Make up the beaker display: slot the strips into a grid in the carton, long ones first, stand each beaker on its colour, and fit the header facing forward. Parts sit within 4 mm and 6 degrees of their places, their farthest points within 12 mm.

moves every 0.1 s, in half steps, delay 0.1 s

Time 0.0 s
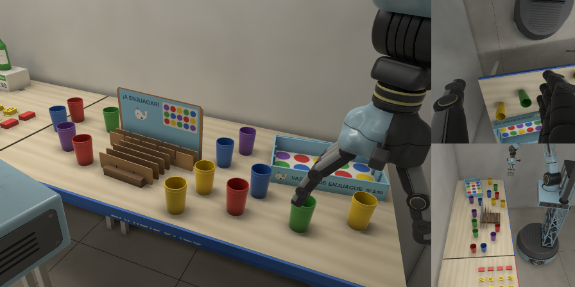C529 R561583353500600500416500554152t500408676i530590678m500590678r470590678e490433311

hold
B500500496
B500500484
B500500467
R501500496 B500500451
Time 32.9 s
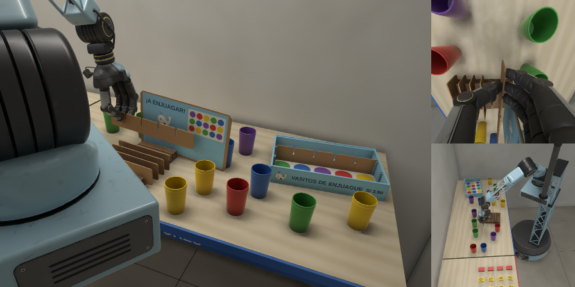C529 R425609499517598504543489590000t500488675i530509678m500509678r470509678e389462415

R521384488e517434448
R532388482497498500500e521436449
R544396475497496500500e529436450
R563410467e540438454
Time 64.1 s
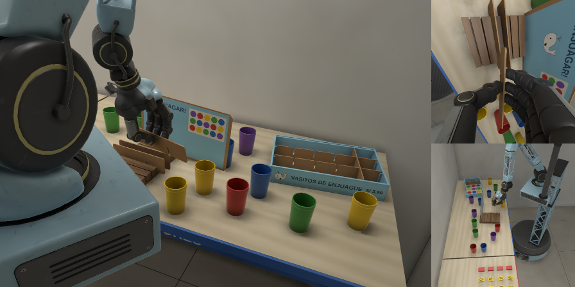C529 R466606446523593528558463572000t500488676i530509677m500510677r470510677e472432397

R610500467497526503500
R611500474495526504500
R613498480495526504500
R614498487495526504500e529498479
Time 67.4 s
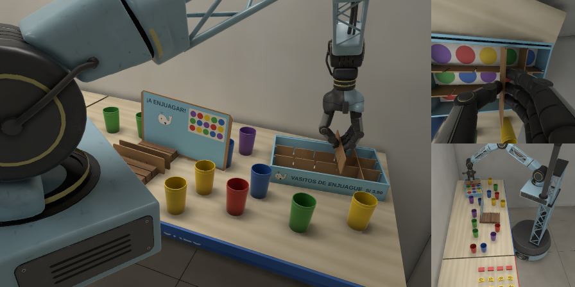C529 R602618474515599497596484479000t500488676i530509678m500510677r470510677e542485394

R498516501
R498518501
R500516500
R500516500
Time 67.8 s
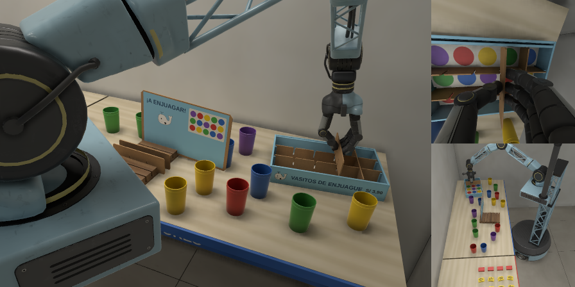C529 R602620474516599496596484477000t500488676i530509678m500510677r470510677e542487395

R500512500
hold
hold
hold
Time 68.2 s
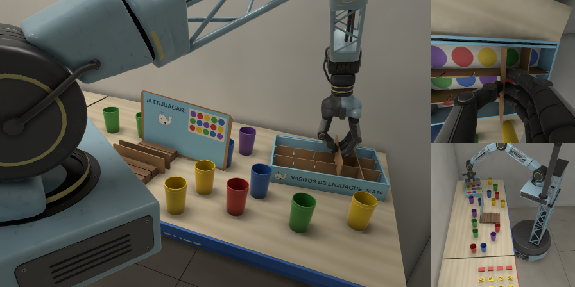C529 R602622474516599496596484477000t500488676i530510678m500510677r470510677e542488395

R502514499
R502528499501498502500
R502540499503498503500e508524504
R502542499505498503500
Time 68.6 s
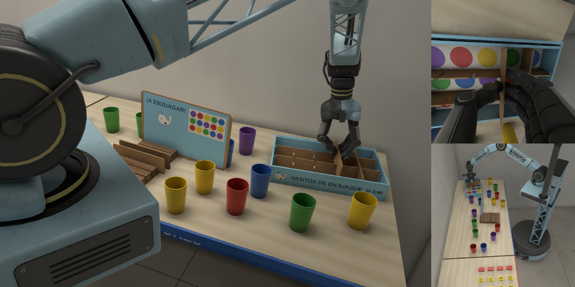C529 R602626474515599496596484477000t500488676i530510678m500510677r470510677e543490396

R502536499
R502530499
R500524500501500502500
R500520500
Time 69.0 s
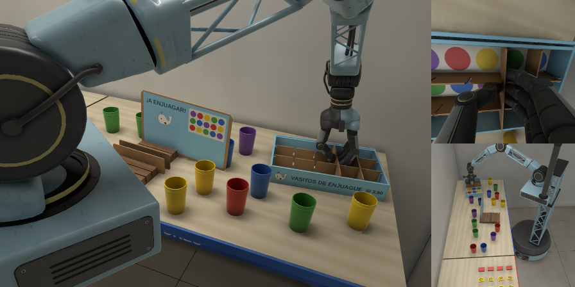C529 R602632474514599498596486477000t500488676i530510678m500510677r470510677e545494396

R503514500
hold
hold
R502512499
hold
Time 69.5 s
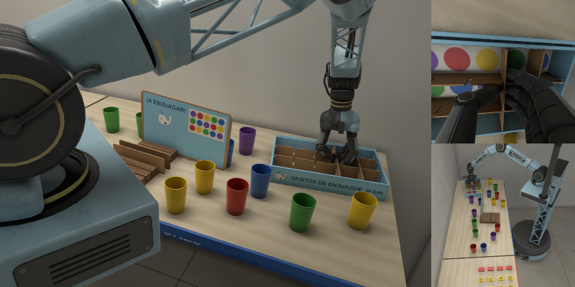C529 R602633474514599499596487477000t500489675i530510678m500510677r470510677e545495396

R502510499t500504498i500497499m500496499r500497499
R502506499t500499500i500499500m500499500r500499500
Ri500501500m500501500r500501500
R500504500
Rt500499500i500502500m500501500r500502500
Rm500501500
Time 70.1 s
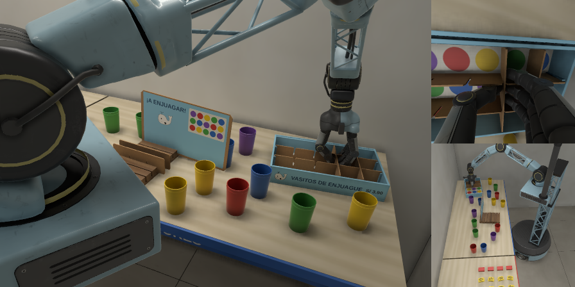C529 R602633474513599499596487477001t500487675i530511678m500512678r470512678e545495395

Rt500495500i500505500m500505500r500505500
Rt500493500i500506500m500506500r500505500
hold
hold
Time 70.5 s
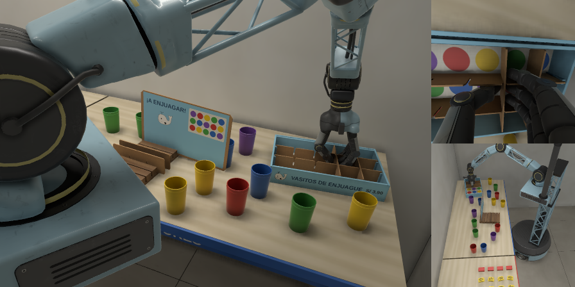C529 R602633474513599499596487477011t500482675i530516678m500516678r470516678e546495395

R500484500
R500466500
R495450497499498498500r500501500
R484448490499494498500e484448487
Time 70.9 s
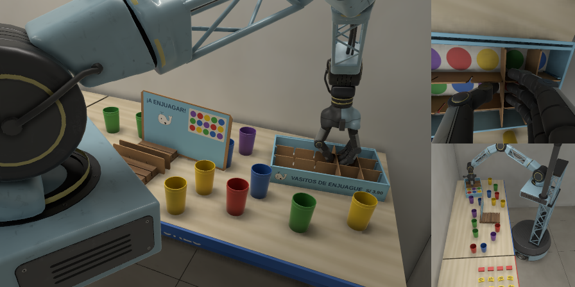C529 R602629474514599499596486477014t500480675i530518678m500518678r470517678e545493395

R457454476500486497500e476428481
R431458463499480496500e468412474
R408466451499476496500e462406472
R401470449499474496500e455408477
